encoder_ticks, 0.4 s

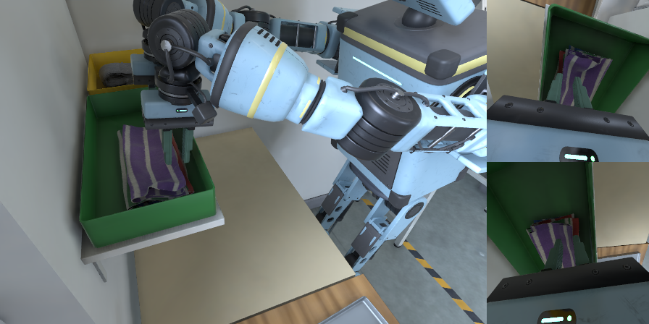R joints 111 2 -69 40 75 -103 -54, 626 -85 1206, 15 1 -99, -99 0 -15, 21. L joints 112 3 -74 40 78 -102 -54, 626 88 1209, 16 0 -99, 99 0 16, 21. Torso joints 502. Base. Camera 669 521 1553, -29 -71 -65, -93 36 1
3308,2076,1259,2499,2900,874,1430,21,3326,2084,1210,2505,2939,886,1435,21,502,0,0,2048

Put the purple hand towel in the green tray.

3327,2157,1266,2691,2880,886,1524,21,3347,2156,1229,2679,2910,900,1523,21,502,0,0,2048
